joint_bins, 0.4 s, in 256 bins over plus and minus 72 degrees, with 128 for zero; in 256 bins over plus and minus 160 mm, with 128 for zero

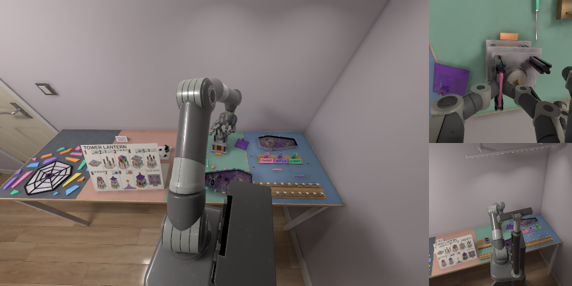R joints 81 44 -20 82 4 67 -127, 33 -637 165, 9 -1 -100, 100 0 9, 0, tips 0 -13 175, 30 98 175, 0 10 178, -30 98 175. Torso joints 813. Base. Head -78 48. Camera -44 79 859, 14 -65 -74, -98 -21 0

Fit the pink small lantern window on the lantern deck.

128 129 128 128 128 128 128 21 128 124 128 128 138 122 128 134 128 128 138 122 128 128 128 128 128 128
